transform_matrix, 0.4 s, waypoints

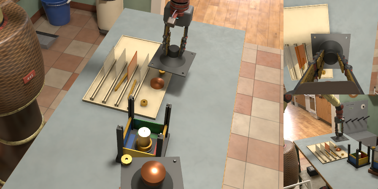R 662 307 163, -1 0 -100, 99 15 -1, 42. Base. Camera 977 -570 881, -31 62 -72, 88 47 2
matrix: -0.149 0.989 -0.006 0.662 0.989 0.149 0.002 0.307 0.003 -0.005 -1.000 0.163; gripper: 0.042
base: 0.000 0.000 0.000

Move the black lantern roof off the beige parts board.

matrix: -0.148 0.989 0.004 0.780 0.989 0.148 0.001 0.228 0.001 0.004 -1.000 0.118; gripper: 0.030
